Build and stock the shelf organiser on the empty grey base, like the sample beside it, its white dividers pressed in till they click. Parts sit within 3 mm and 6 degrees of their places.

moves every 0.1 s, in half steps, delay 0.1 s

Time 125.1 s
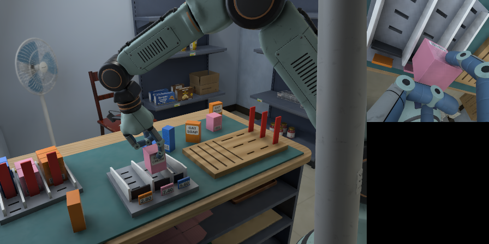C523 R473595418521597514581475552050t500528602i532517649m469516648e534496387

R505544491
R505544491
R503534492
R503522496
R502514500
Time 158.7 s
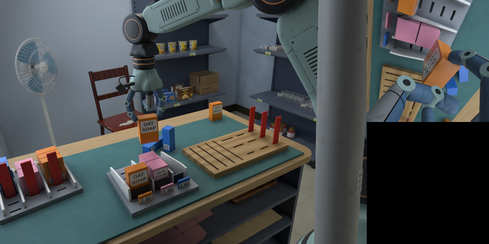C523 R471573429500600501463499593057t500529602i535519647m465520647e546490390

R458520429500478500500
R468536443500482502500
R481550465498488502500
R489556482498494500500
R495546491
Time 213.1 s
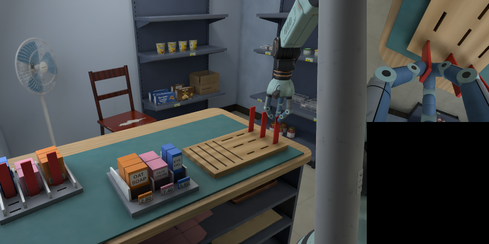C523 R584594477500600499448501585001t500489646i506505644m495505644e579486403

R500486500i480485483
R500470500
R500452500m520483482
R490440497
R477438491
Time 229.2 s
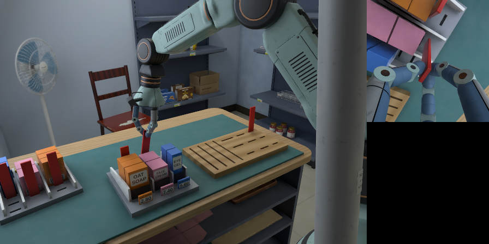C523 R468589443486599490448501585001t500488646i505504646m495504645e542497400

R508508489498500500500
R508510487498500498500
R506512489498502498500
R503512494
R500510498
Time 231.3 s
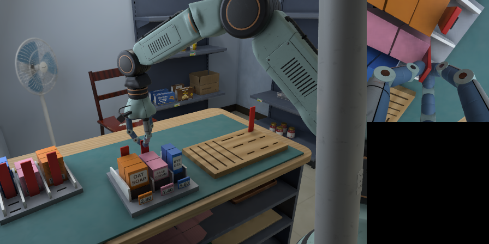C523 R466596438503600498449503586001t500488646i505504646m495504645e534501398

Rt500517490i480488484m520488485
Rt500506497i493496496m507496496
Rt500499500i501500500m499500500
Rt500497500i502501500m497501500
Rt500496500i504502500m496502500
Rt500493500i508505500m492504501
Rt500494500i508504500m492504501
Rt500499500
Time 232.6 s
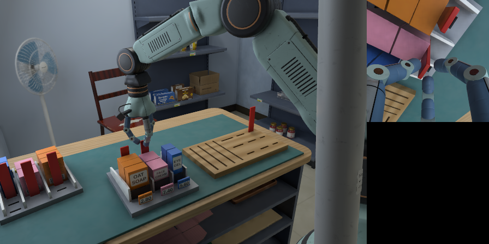C523 R466593438502600498449503586022t500481646i516509646m484509646e536500398

R531464521
R553470536
R572480549
R581486555
R586492557502498500500
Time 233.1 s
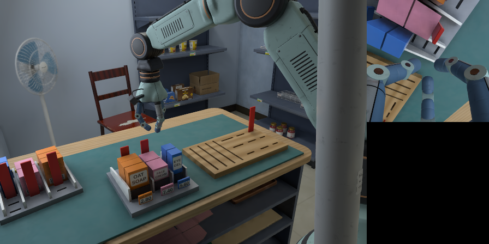C523 R477585445502600498449503586022t500481646i516509646m484509646e543495398

R588494560
R588494560
R586496559
R586496559
R586496557502500500500
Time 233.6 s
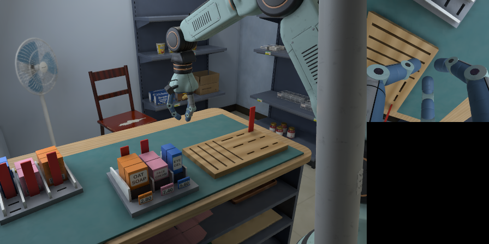C523 R501583461501600499448502585022t500481646i516509646m484509646e554491400

R588496558
R588496560
R586496559
R588496560
R590496560
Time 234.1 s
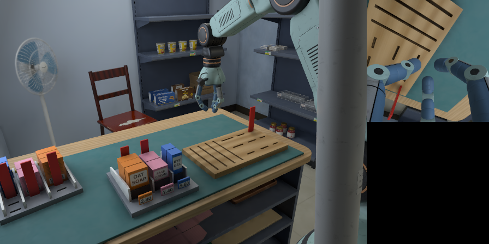C523 R525582477500600499448501585022t500481646i516509646m484509646e562491405

R588496558502500500500
R586496557
R586498557
R584502557
R581506555
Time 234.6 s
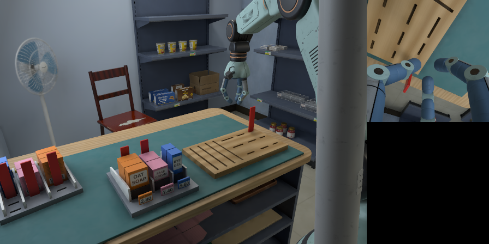C523 R550581493500600499448500585022t500481646i516509646m484509646e569494413

R570512547
R553520536
R531522521
R515520510
R504512503
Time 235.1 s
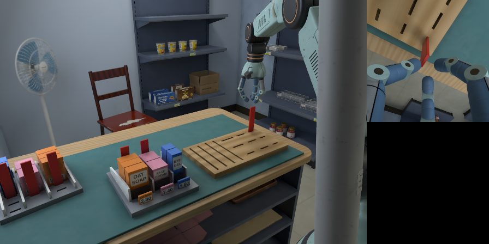C523 R566585504500600499448501585022t500481646i516509646m484509646e574499421

hold
hold
hold
R498506500
R498512500
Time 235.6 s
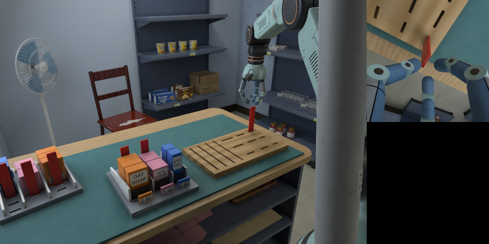C523 R567586505500600500448500585022t500481646i516509646m484509646e574500422

R498520500
R500526500502500500500
R500524498
R500516498
R500508500
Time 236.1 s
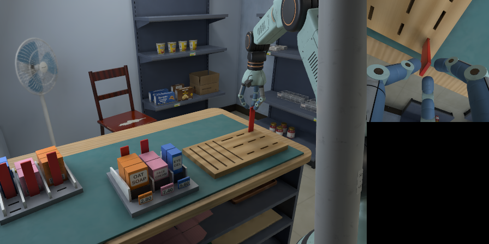C523 R567592505500600500448500585022t500481646i516509646m484509646e574500423

hold
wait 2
Rt500505500i496498500m504498500
hold
Rt500505500m504498500
Rt500505500i496498500m504498500
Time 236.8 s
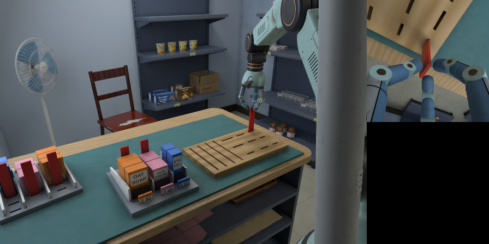C523 R567593505500600500448500585015t500485647i513508646m487508647e574501423

Rt500505500i496498500m504498500
Rt500500499m504497500
Rt500499500i496497500m500499500
Ri495497500
Ri495497500
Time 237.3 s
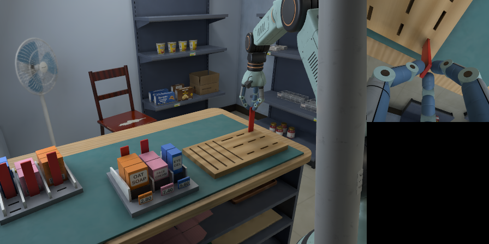C523 R567593505500600500448500585009t500486647i510506647m490506647e574501423

Rt500505498i495496497m506496497
Rt500514492i486491489m517490489
Rt500522487i478486481m525485482
R500494500t500524485i476484478m524485480
R500486500i477484479m523485481
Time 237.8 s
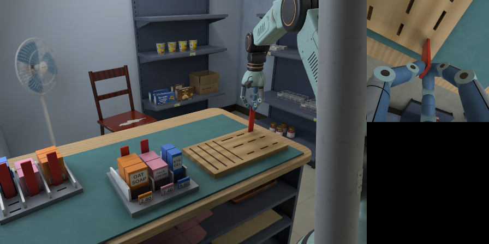C523 R567593505500600500448500585002t500488646i505504645m494504645e574501423

R498470500i477484480m522485482
R498454498
R489446490i478484480m524485480
R473452478498500502500
R451464464497500504500
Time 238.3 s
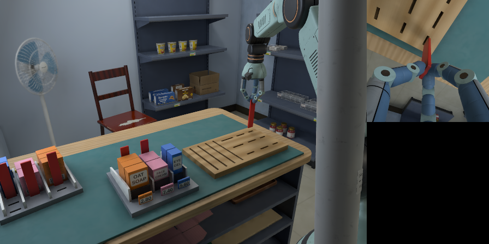C523 R566583504500600501448499585001t500488646i505504645m494504645e574498420

R430476451497500504500
R420484440497500504500
R415488435495500505500
R415490435495498505500
R416490437497498506500
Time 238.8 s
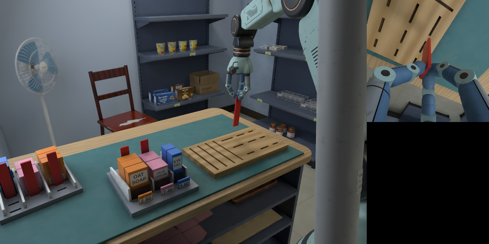C523 R547577490497600498448500585001t500488646i505504645m494504645e569491410

R418488437497500506500
R416488437495500505500i478483480
R416488437495500505500
R416490437495500505500
R416488437497500506500
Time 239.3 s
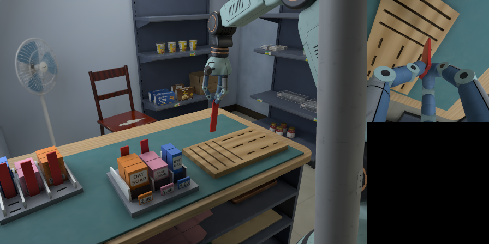C523 R524574472493600496447500585001t500488646i505504645m494504645e565487400

R416488437497500506500
R416488437495500505500
R416490437495500505500
R420494440497500506500i479482481
R427498445497500506500
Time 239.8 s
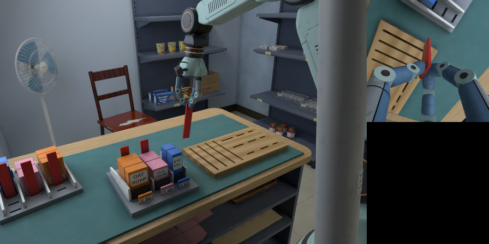C523 R500571455489599493448500585001t500488646i505504645m494504645e560486394

R442516457
R454540467497500504500
R469558479
R483566489
R495556495500500502500
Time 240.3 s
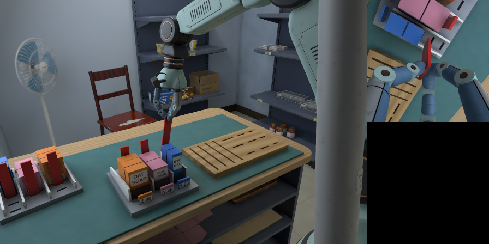C523 R485578444486599491448500585001t500488646i505504645m495504644e555488394

R500540498
R500520500
R500506500
hold
hold
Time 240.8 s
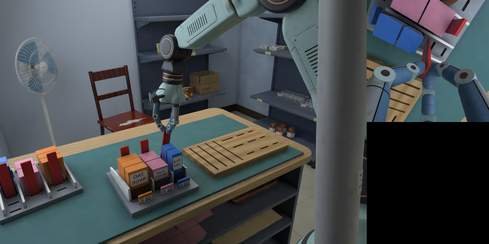C523 R484587443485599491448500585001t500488646i505504645m495504644e552490396

R503504494498500500500
R508508487
R508512487498500498500
R506514489498500498500
R503512494
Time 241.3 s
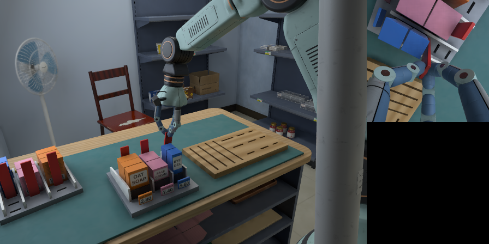C523 R486589441486599490448502585001t500488646i505504645m495504644e553489395

R502510498
R502508500t499523486i480481481
R504504503
R505500505
R506500503500500498500
